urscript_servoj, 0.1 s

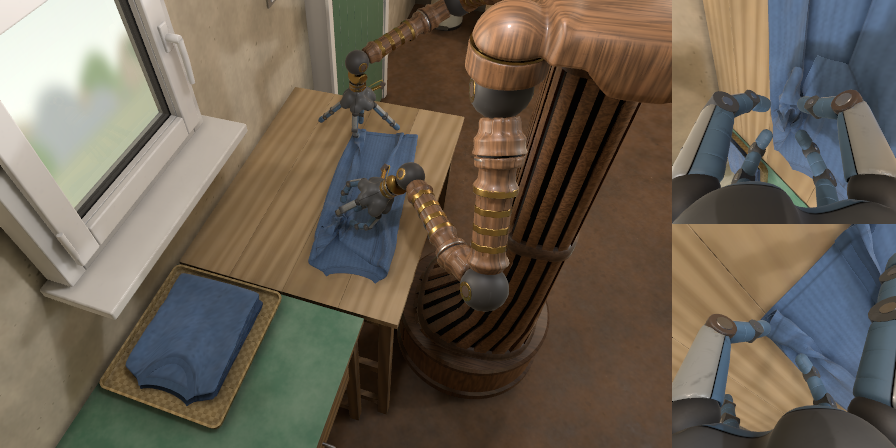R joints 66 59 -114 105 53 -78 -47, 557 -295 843, 0 0 -100, -10 100 0, 60, tips 0 -40 179, 145 0 158, 0 40 179, -146 0 157. L joints -72 -37 22 127 -23 -68 111, 463 136 865, 68 -1 -74, -47 -77 -43, 59, tips 0 40 179, 39 0 179, 0 -39 179, -40 0 179. Torso joints 501. Base. Camera 98 1173 2135, 24 -59 -77, -95 -31 -6
servoj([1.1594, 1.0357, -1.9857, 1.8240, 0.9283, -1.3609, -0.8186]) # right
rq_move(177) # right
set_thumb([0.000, -0.040, 0.179]) # right
set_index([0.145, 0.000, 0.158]) # right
set_middle([0.000, 0.040, 0.179]) # right
set_ring([-0.146, 0.000, 0.157]) # right
servoj([-1.2593, -0.6410, 0.3860, 2.2173, -0.4021, -1.1930, 1.9415]) # left
rq_move(177) # left
set_thumb([0.000, 0.040, 0.179]) # left
set_index([0.039, 0.000, 0.179]) # left
set_middle([0.000, -0.039, 0.179]) # left
set_ring([-0.040, 0.000, 0.179]) # left
set_torso([0.501])
set_base([0.000, 0.000, 0.0000])

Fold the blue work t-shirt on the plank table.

servoj([1.1599, 1.0450, -1.9750, 1.8377, 0.9400, -1.3738, -0.8171]) # right
set_thumb([0.000, -0.039, 0.179]) # right
set_index([0.145, 0.000, 0.159]) # right
set_ring([-0.147, 0.000, 0.157]) # right
servoj([-1.2845, -0.6194, 0.4443, 2.2536, -0.2980, -1.2803, 1.8243]) # left
set_ring([-0.039, 0.000, 0.179]) # left
